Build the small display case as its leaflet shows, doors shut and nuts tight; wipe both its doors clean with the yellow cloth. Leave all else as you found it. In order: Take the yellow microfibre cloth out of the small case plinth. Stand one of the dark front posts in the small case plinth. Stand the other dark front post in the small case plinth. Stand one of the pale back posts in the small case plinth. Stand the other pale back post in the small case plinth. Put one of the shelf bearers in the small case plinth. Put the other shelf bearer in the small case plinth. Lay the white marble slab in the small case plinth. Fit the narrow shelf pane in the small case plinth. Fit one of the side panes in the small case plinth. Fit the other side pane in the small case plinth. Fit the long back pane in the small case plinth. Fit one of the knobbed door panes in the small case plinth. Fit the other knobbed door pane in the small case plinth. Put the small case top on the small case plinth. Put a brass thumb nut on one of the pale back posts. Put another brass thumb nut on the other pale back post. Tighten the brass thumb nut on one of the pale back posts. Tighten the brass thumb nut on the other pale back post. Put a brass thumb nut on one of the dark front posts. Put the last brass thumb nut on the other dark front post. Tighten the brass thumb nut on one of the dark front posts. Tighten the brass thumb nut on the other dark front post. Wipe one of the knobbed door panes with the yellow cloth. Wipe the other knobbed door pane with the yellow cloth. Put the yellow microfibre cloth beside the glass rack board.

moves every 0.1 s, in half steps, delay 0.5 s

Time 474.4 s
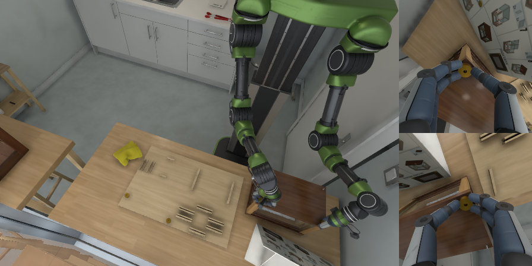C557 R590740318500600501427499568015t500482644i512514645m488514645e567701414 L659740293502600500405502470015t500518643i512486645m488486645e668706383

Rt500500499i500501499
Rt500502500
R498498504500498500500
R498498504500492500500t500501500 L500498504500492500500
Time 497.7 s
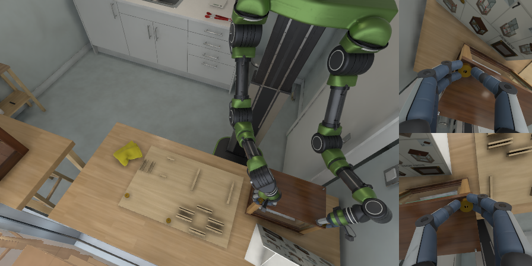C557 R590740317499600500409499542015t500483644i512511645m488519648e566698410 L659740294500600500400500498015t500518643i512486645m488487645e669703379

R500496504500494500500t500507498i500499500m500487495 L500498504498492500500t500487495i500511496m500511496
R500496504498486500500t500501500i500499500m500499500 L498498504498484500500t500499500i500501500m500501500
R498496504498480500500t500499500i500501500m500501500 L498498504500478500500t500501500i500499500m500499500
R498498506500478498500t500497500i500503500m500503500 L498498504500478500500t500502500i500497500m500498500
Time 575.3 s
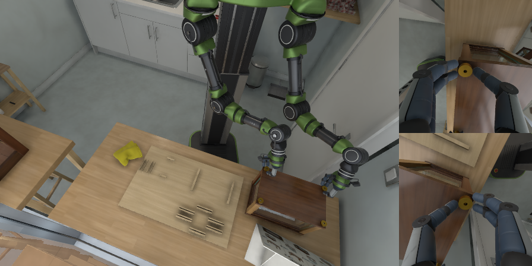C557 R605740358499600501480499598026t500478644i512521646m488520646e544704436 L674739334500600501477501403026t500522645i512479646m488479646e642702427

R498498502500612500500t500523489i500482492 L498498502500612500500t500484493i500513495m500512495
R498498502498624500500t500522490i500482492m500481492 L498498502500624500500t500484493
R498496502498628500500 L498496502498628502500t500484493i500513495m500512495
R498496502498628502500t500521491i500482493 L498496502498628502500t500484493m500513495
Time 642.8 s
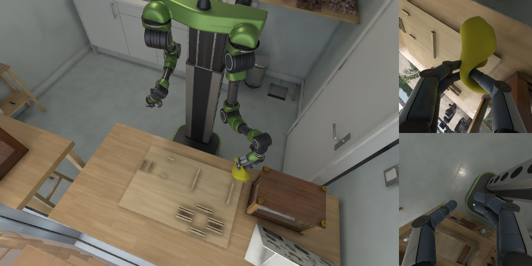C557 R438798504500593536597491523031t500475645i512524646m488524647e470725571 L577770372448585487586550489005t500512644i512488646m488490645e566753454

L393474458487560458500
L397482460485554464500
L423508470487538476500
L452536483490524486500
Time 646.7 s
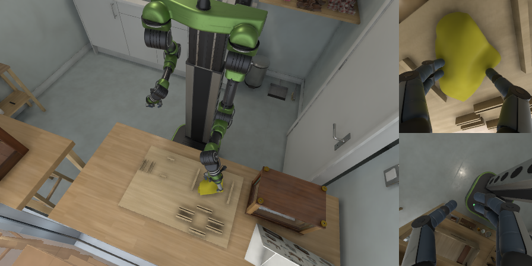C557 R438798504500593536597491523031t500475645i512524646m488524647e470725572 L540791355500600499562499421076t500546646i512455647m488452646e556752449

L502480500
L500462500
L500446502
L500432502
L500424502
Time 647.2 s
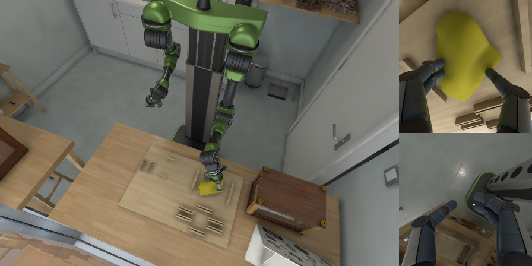C557 R438798504500593536597491523031t500475645i512524646m488524647e470725572 L540791355500600499562499421074t500546646i512455647m488454646e556752449

L500418500t500508500i500491500m500492500
L500418500t500517500i500483500m500484500
L506418500500498500500t500522500i500478500m500481501
L514420498500496502500t500520500i500479500m500479500
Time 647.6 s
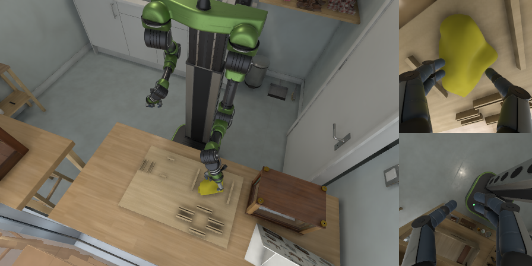C557 R438798504500593536597491523031t500475645i512524646m488524647e470725572 L540786355500600499562499421075t500546646i512455647m488454646e555752448

L530422495498492504500
L546422491498490506500t500506499
L568418487494484510500
L590410486492480514500t500501500
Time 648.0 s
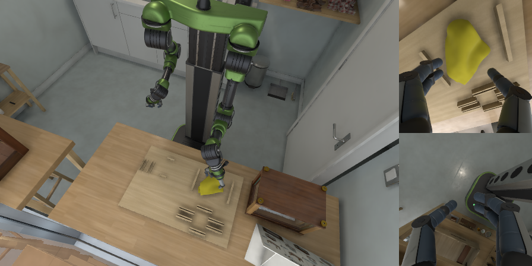C557 R438798504500593536597491523031t500475645i512524646m488524647e470725572 L540774355500600499562499421090t500554646i512447647m488447647e554751445

L610402486488476516500
L628396489486474520500
L640402495484470520500
L652412501484468520500
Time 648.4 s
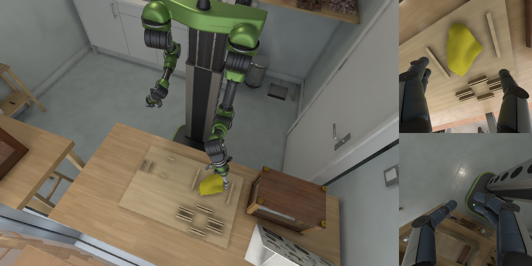C557 R438798504500593536597491523031t500475645i512524646m488524647e470725572 L544761354498600498565500424126t500574646i512426647m488426647e554749440

L660432511486466518500
L668450522488464518500
L671470532490462520500
L673482538490462522500
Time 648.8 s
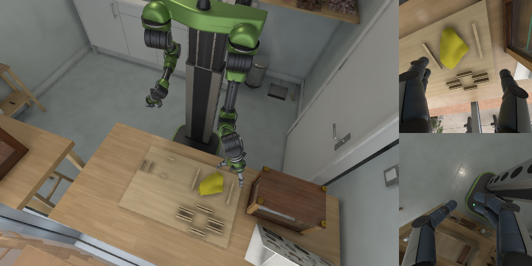C557 R438798504500593536597491523031t500475645i512524646m488524647e470725571 L560746351490599491573501432126t500575646i512426647m488426647e558747433

L673496544489462526500
L671508546489464530500
L663532545489466538500
L649564541491468548500
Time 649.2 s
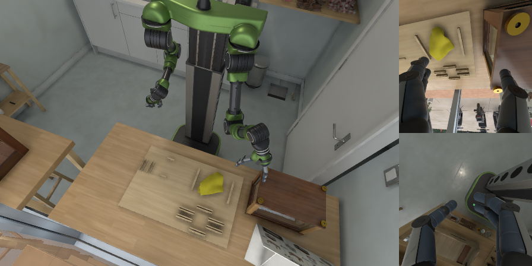C557 R438798504500593536597491523031t500475645i512524646m488524647e470725571 L585734352482596480584505446126t500575646i512426647m488426647e569745427

L629590535489470558500
L609606530489472564500
L591610526485472564500
L579608526483470564500
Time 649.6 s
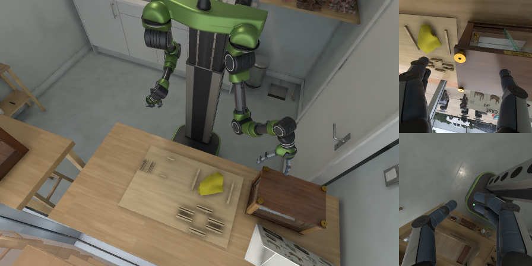C557 R438798504500593536597491523031t500475645i512524646m488524647e470725571 L613732358473592470592515464126t500575646i512426647m488426647e583743430

L571602526481466562500
L563596527479464558500
L555582525481466550500
L544566523483470542500
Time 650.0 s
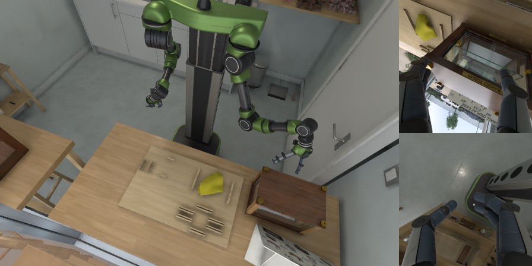C557 R438798504500593536597491523031t500475645i512524646m488524647e470725572 L635744364453579459589541478126t500575646i512426647m488426647e593743438

L530546519487476528500
L516526512
L506510506498492506500
hold
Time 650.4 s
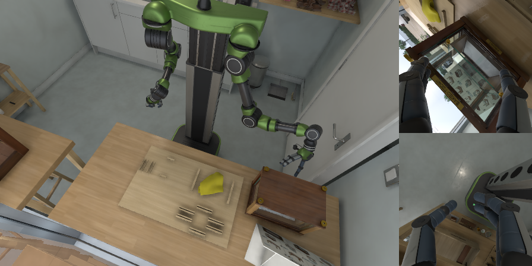C557 R438798504500593536597491523031t500475645i512524646m488524647e470725571 L647761368438554443572568486126t500575646i512426647m488426647e598743445

hold
hold
L498498500
hold
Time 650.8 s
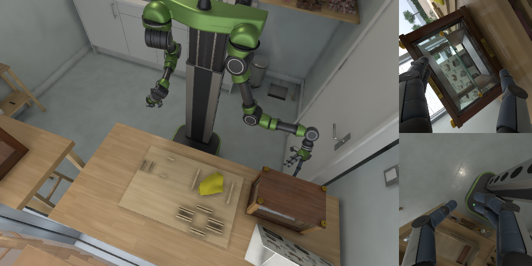C557 R438798504500593536597491523031t500475645i512524646m488524647e470725571 L653770370438536430559580489126t500575646i512426647m488426647e599744449

L494496498
hold
hold
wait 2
L504496516
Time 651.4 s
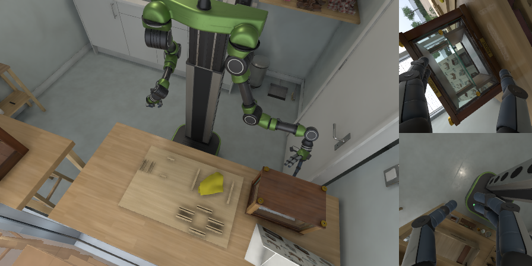C557 R438798504500593536597491523031t500475645i512524646m488524647e470725572 L653770371439536429559580490126t500575646i512426647m488426647e599744449

L509492532
L519486554
L525482569
L528480579
L528480581
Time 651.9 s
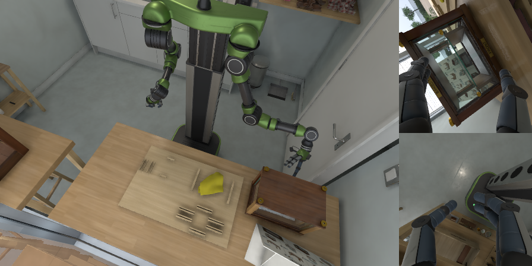C557 R438798504500593536597491523031t500475645i512524646m488524647e470725572 L653770370439536429559580490126t500575646i512426647m488426647e599744449

L524482573
L519484560
L511488538
hold
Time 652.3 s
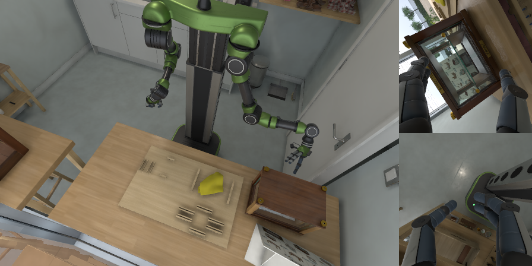C557 R438798504500593536597491523031t500475645i512524646m488524647e470725572 L655768377439536429559580490126t500575646i512426647m488426647e600744451

hold
hold
hold
hold
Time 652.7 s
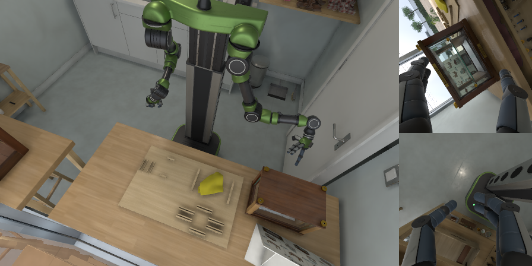C557 R438798505500593536597491523031t500475645i512524646m488524647e470725571 L660765389439536429559580490126t500575646i512426647m488426647e601744455

hold
hold
hold
hold
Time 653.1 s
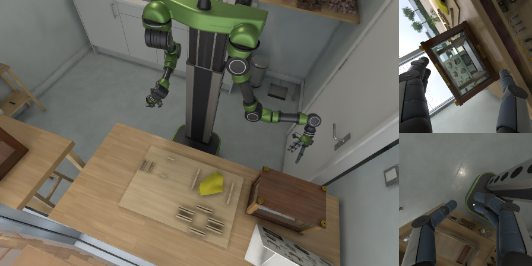C557 R438798505500593536597491523031t500475645i512524646m488524647e470725572 L660765392439536429559580490126t500575646i512426647m488426647e602744456

hold
hold
hold
hold
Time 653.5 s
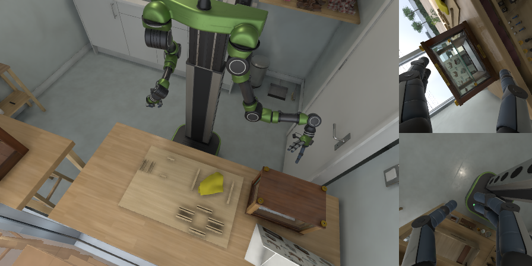C557 R438798505500593536597491523031t500475645i512524646m488524647e470725572 L660765392439536429559580490126t500575646i512426647m488426647e602744456

hold
hold
hold
hold
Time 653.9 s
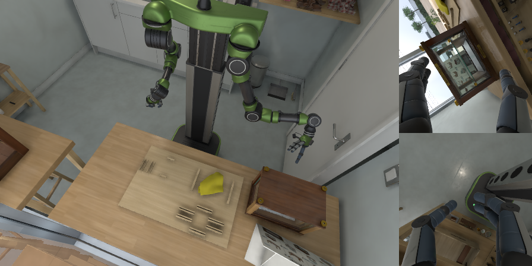C557 R438798505500593536597491523031t500475645i512524646m488524647e470725572 L660765392439536429559580490126t500575646i512426647m488426647e602744456

done
